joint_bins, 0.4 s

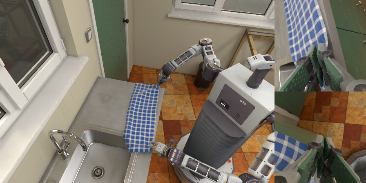R joints 96 135 -107 144 58 -88 143, 225 -567 950, 3 -33 -94, -74 63 -25, 2. L joints 53 22 -62 88 82 -55 -94, 592 -131 949, 9 -78 -63, -57 48 -67, 2. Torso joints 363. Camera 974 276 2090, -35 -56 -75, -85 52 1

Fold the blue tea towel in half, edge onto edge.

128 128 128 128 129 128 128 78 128 128 128 128 128 128 128 69 128
